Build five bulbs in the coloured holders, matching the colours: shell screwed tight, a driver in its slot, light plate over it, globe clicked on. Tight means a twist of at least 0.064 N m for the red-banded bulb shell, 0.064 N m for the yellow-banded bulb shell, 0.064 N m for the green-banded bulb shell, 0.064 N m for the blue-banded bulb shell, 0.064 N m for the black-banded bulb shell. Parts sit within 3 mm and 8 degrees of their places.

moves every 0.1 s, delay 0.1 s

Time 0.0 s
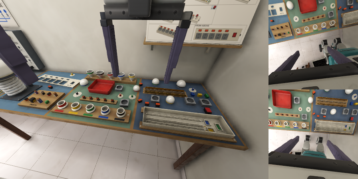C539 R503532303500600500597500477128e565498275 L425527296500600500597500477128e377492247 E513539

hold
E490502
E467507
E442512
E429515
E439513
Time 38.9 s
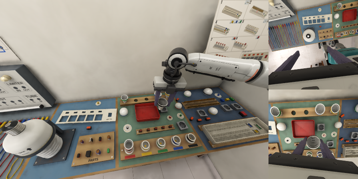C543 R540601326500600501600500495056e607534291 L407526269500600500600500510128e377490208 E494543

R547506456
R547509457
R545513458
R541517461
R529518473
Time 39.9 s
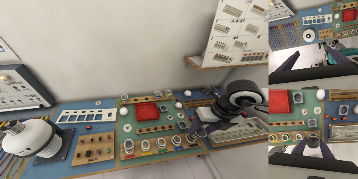C543 R574611293500600500600500495056e635537249 L407525269500600500600500510128e378490208 E494543

hold
R500506501
R500513502
R500515502
R500513500
R500508500
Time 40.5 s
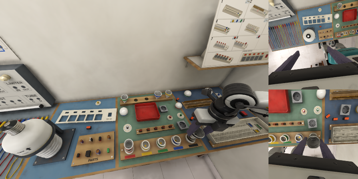C543 R574616294500600500600500495056e634538251 L407525269500600500600500510128e378490208 E494543

R500505500500504500500
R500502501500523500500
R500502501500543500500
R500502501500552500500e501498500
R500502500501554500500
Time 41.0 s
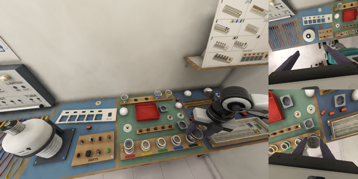C543 R574617294500600500592500462056e634538251 L407525269500600500600500510128e378490208 E494543

R500502500500555500500
R500502500500555500500
R500502500500554500500
R500502500500554500500
R500502500500554500500
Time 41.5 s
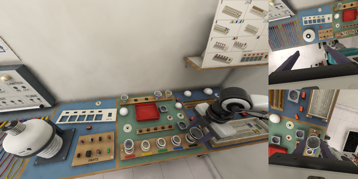C543 R574618294500600500504500400056e634539251 L407526269500600500600500510128e378490208 E494543

R500502500500554500500
R500502500500554500500
R500502500500554500500
R500502500500554500500e500497500 Le500500501
R500502500500554500500
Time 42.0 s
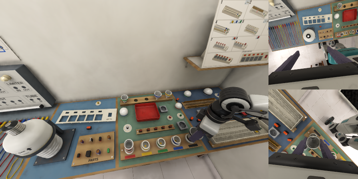C543 R574618294500600500422500437056e634539251 L407526269500600500600500510128e378490208 E494543

R500502500500555500500
R500502499500555500500
R500502499500554500500
R499502499500554500500
R499502500500554500500
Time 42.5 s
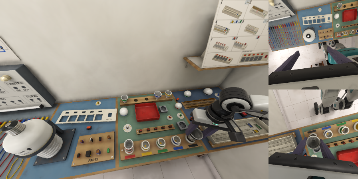C543 R574619294500600500410500545056e634539250 L407526269500600500600500510128e377490208 E494543

R499502500500554500500
R499502500500554500500
R499502500500554500500
R499502500500554500500
R499502500500550500500e501498502
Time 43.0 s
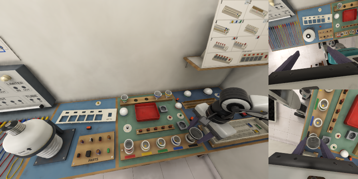C543 R574619294500600500492500600056e634539250 L407526269500600500600500510128e377490208 E494543

R499502500500531500500
R499502500500511500500
hold
hold
R499502500500500500514
hold
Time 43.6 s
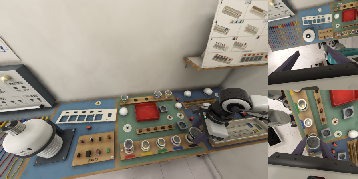C543 R575619294500600500530500595056e634538250 L407526269500600500600500510128e377490208 E494543

hold
hold
hold
hold
R500500500500496500500
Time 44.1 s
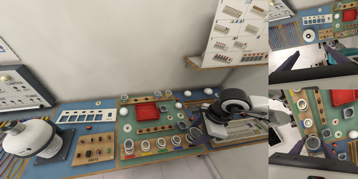C543 R574619294500600500530500595070e634539251 L407526269500600500600500510128e377490208 E494543

R500500500500478500500
R500499500500458500500
R500499500500449500500
R500500500500448500500
R500500500500448500500
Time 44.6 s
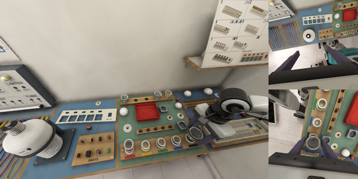C543 R574619294500600500467500594070e634539251 L407526269500600500600500510128e377490208 E494543

R500500500500448500500
R500500500500447500500
R500500500500447500500
R500500500500448500500
R500500500500448500500
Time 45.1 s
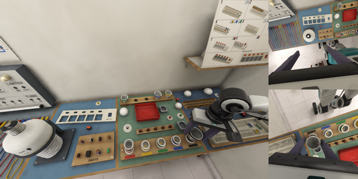C543 R574619294500600500403500522070e634539251 L407526269500600500600500510128e377490208 E494543

R500500500500448500500e501497500
R500500500500448500500
R500500501500448500500
R500500501500448500500
R500500500500447501500
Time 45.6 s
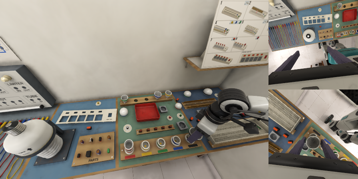C543 R574620294500600500436500423070e634539251 L407526269500600500600500510128e377490208 E494543

R500500499500447500500
R500500500500448500500
R500499500500448500500
R500499500500448500500
R500500500500448500500
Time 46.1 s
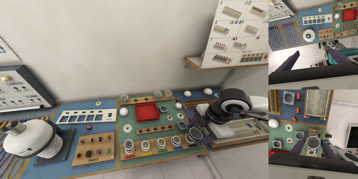C543 R574619294500600500522500402070e634539251 L407526269500600500600500510128e377490208 E494543

R500500500500448500500e500497501 Le501500500
R500500500500448500500
R500500500500447500500
R500500499500451500500
R501500500500470500500
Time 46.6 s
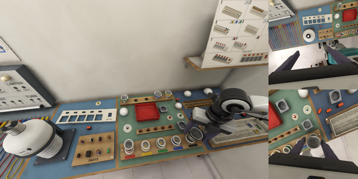C543 R574619294500600500597501474070e634538250 L407526269500600500600500510128e377490208 E494543

R500500500
hold
R500500500500500499485
hold
hold
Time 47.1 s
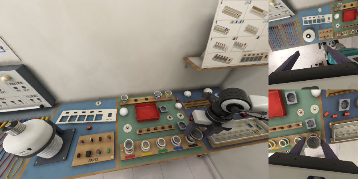C543 R574619294500600500599500483070e634538251 L407526269500600500600500510128e377490208 E494543

hold
hold
hold
R499500500500523501496
R499500500500545501500
R499500500500551500500
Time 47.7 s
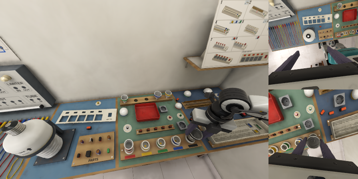C543 R574619294500600500591500460058e634539251 L407526269500600500600500510128e377490208 E494543

R499500500500552501500
R500500500500553501500
R500500500500552500500
R500500500501552500500
R500500500501553500500e501497501
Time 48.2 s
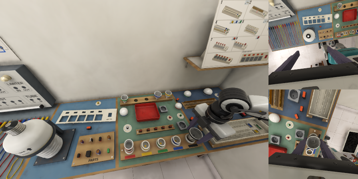C543 R574619294500600500516500401057e634539251 L407526269500600500600500510128e377490208 E494543

R500500500500552500500
R500500500500552500500
R500500500501552500500
R500500500500552500500
R500500500500553500500
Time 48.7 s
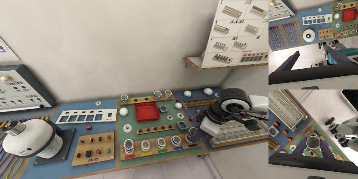C543 R574619294500600500425500434057e634539251 L407526269500600500600500510128e377490208 E494543

R500500500500553500500
R500500500500552500500
R499500500500552500500
R499500500500552500500
R499500500500552500500
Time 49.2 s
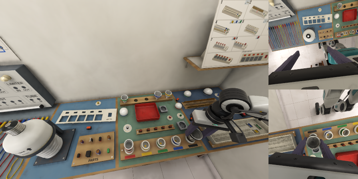C543 R574619294500600500408500538057e634539250 L407526269500600500600500510128e377490208 E494543

R499500500500552500500
R499500500500552500500e500498502
R499500500500553500500
R499500500500553500500
R499500500500552500500
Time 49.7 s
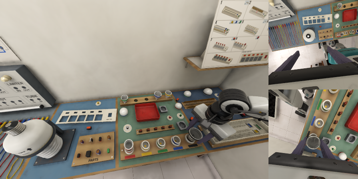C543 R574620294500600500484500599057e634539251 L407526269500600500600500510128e377490208 E494543

R499500500500548500515
R500500500500530500513
R501500500500512500500
hold
hold
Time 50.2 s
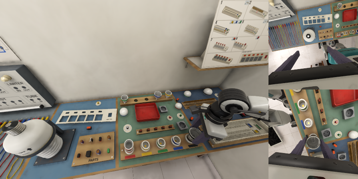C543 R574620294500600500530500595072e634539251 L407526269500600500600500510128e377490208 E494543

hold
hold
hold
R500492500
R499483500500499500500
R498477502500497500500
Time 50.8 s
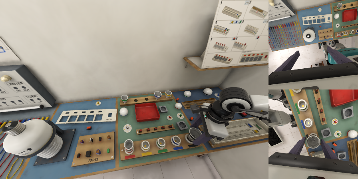C543 R574616294500600500530500596070e634539250 L407526269500600500600500510128e377490208 E494543

R497474508500492500500
R493477520500478499500e494495521 Le501500500
R490483533500464499500
R489489540500457499500
R488494541500454499490
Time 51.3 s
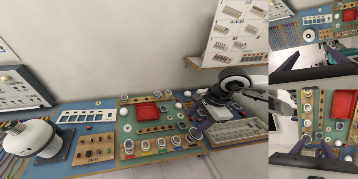C543 R570605307501600500480500598070e630537262 L407526269500600500600500510128e378490208 E494543

R489496542501452499500
R490498543501452499500
R492500542501453500500e482499526
R493501541501453500500e483496523
R494501541501452500500
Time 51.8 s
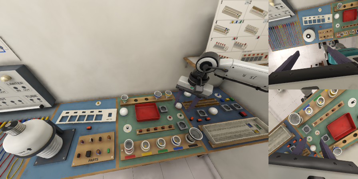C543 R565604328501600501415501552060e622537276 L407526269500600500600500510128e378490208 E494543

R495502542501452500500
R496504541501452500500
R497506541501452500500
R498508540501453500500
R500510540501453500500
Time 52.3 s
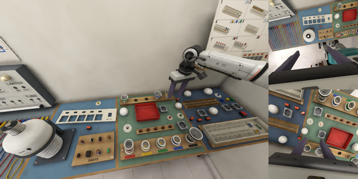C543 R563605351500600500407500463060e609537289 L407526269500600500600500510128e378490208 E494543

R501513538501454500500
R502515534500459499500
R503516524501471499500
R503515514501484499500
R502509506501493499500
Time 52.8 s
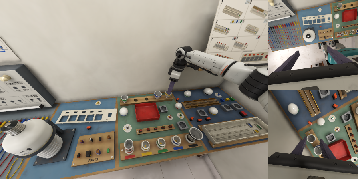C543 R563613368500600499455499411060e592541299 L407526269500600500600500510128e378490208 E494543

R501503502501498500500
hold
hold
R500501500
hold
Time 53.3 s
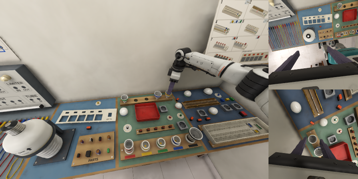C543 R563614369500600500457500410060e592541299 L407526269500600500600500510128e378490208 E494543

hold
hold
R500504502
R500510503
R500518502
R500522502
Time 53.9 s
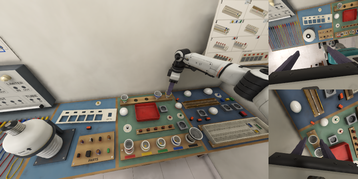C543 R563617369500600500457500410060e591544300 L407526269500600500600500510128e378490208 E494543

R500518501
R500512500
R500506500
R500503500
hold
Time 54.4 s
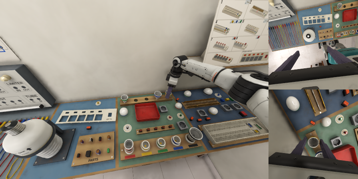C543 R564625370500600500457500410060e590546300 L407526269500600500600500510128e378490208 E494543

hold
R500500500500500500477
hold
hold
hold
hold
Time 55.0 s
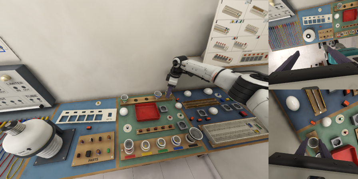C543 R564625370500600500457500410045e590546300 L407526269500600500600500510128e378490208 E494543

hold
hold
R500500500500500500490
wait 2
R500491500
R499482500
R499473499
R498468496500498500500
R491464483500487500500
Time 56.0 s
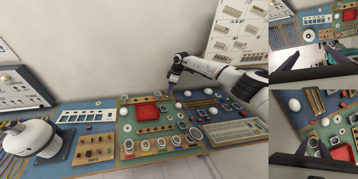C543 R563616369500600500457500410045e592541300 L407526269500600500600500510128e378490208 E494543

R483464470499474500500
R479472462499462500500
R476482459499454500500e517490491
R476489459499450500500e513493492
R476493460498450500500e509497494
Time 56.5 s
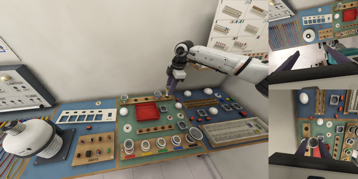C543 R553601352500600501520501402045e603535294 L407526269500600500600500510128e378490208 E494543

R477496460498450500500e506499496
R477497460499450500500e504498497
R476499460499450500500
R476500460499451500500
R476501460499451500500
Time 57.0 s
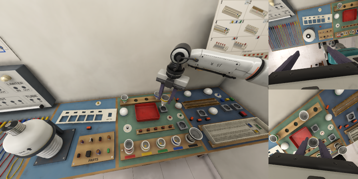C543 R540599330500600501592500461045e605535292 L407526269500600500600500510128e377490208 E494543

R476503460499451500500
R476505459499451500500
R475506458499451500500e488501509
R474508456499451500500e484500510
R473510455499452500500
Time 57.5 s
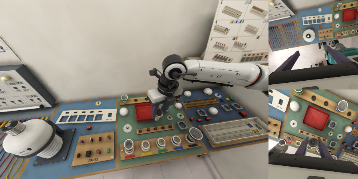C543 R527601309500600501590500544045e601536295 L407526269500600500600500510128e378490208 E494543

R473515454499459500500
R475518457500469500500
R483518470500484501500
R491515484499495501500
R497509494
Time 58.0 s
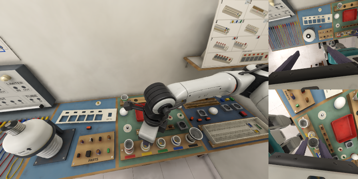C543 R514609287500600501544499590045e588540302 L407526269500600500600500510128e378490208 E494543

R499503499
hold
hold
hold
R501507502
R501513502
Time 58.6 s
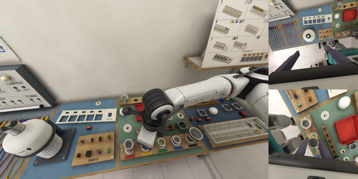C543 R513612285500600500543500590045e587542302 L407526269500600500600500510128e378490208 E494543

R500515501
R500513501
R500509500
R500505500501504500500
R500502501501523500500
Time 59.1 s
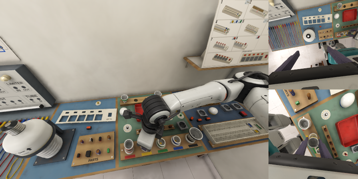C543 R514618285500600500543500590045e587545301 L407526269500600500600500510128e378490208 E494543

R500503501500543500500
R500503501500551500500
R500503501501553500500
R500503501500554500500
R500503501500554500500
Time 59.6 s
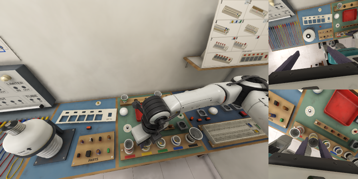C543 R513618285500600500596500528045e587550301 L407526269500600500600500510128e378490208 E494543

R500503501500553500500
R500503501500553500500
R500503501500554500500e499508498
R500503501500554500500
R500503501500554500500
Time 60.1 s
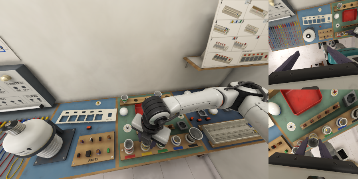C543 R513618286500600500574500433045e587555300 L407526269500600500600500510128e378490208 E494543

R500503501500554500500
R500503501500553500500
R500503501500553500500
R500503501500554500500
R500503500500554500500
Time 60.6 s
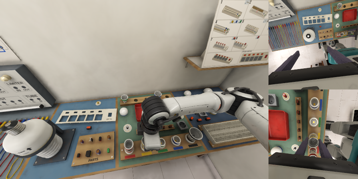C543 R513618286500600500482500402045e587560298 L407526269500600500600500510128e378490208 E494543

R500503500500553500500
R500503500500553500500e501502499
R500503500500554500500e502496501
R500503500500554500500
R500503500500553500500e501502499
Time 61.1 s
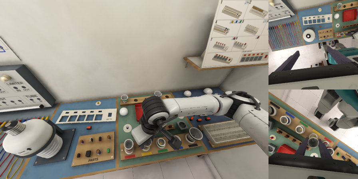C543 R513619286500600500407500464045e587563297 L407526269500600500600500510128e378490208 E494543

R500503500500553500500e501497501
R500503500500554500500
R500503500500554500500
R500503500501553500500
R500503500501549500500
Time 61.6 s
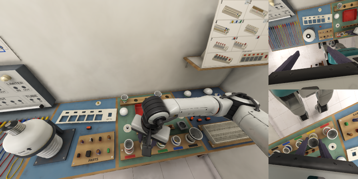C543 R514619286500600500414500552045e587564296 L407526269500600500600500510128e378490208 E494543

R500502500500531500500
hold
R499502500500502500500
hold
R500502500500500501514
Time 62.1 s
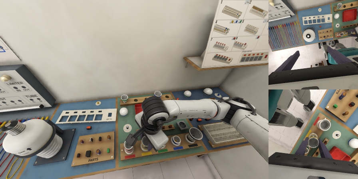C543 R514619286501600500447500585045e586567295 L407526269500600500600500510128e378490208 E494543

R500502500500500500513
hold
hold
hold
hold
